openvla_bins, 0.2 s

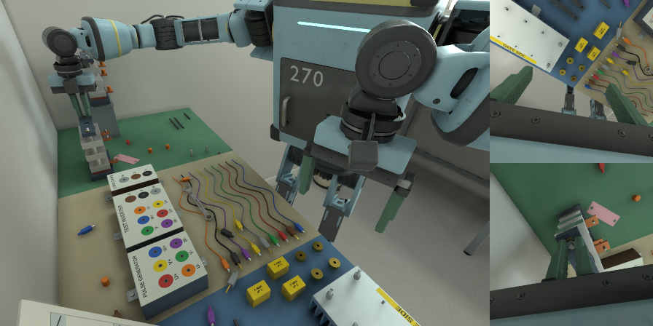R -516 -161 811, -4 83 56, 95 -15 29, 12. L 146 61 385, -4 82 56, -78 -38 50, 110. Base. Camera 529, 4 -82 -56

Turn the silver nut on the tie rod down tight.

128 128 128 128 132 131 0 128 128 128 128 128 128 255 128 128 128
